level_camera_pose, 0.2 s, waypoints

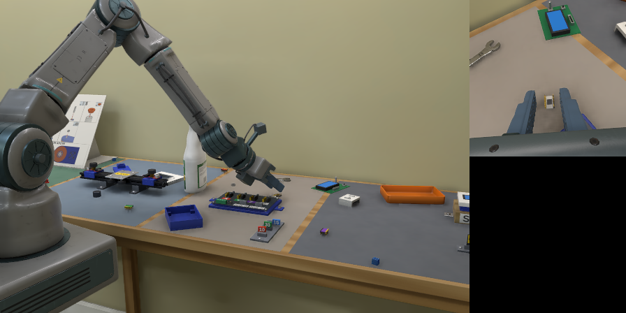R 101 350 1128, 63 65 43, 56 0 -83, 28. Base. Camera 382, 0 23 97, 100 1 0
R525587532563565543556500417028 B500500500

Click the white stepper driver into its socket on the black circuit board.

R525589532564565542555500417022
